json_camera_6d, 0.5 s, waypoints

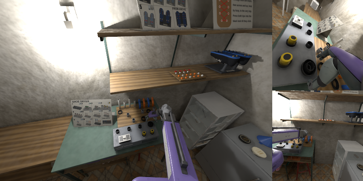R 149 308 913, 0 80 60, -96 -17 22, 78, tips 15 1 122, 24 93 122, 6 94 123, -9 31 78, -19 32 70. Base. Camera 922, 0 -80 -60
{"arm": {"position": [0.149, 0.308, 0.913], "rotation": [-0.280, 0.579, -0.766, -0.960, -0.167, 0.225], "gripper": 0.078, "thumb": [0.015, 0.001, 0.122], "index": [0.024, 0.093, 0.122], "middle": [0.006, 0.094, 0.123], "ring": [-0.009, 0.031, 0.078], "little": [-0.019, 0.032, 0.070]}, "base": [0.000, 0.000, 0.000]}

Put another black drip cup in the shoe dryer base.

{"arm": {"position": [0.170, 0.241, 1.101], "rotation": [-0.287, 0.578, -0.764, -0.958, -0.172, 0.229], "gripper": 0.078, "thumb": [0.015, 0.001, 0.122], "index": [0.023, 0.094, 0.122], "middle": [0.006, 0.095, 0.123], "ring": [-0.009, 0.031, 0.077], "little": [-0.018, 0.032, 0.070]}, "base": [0.000, 0.000, 0.000]}
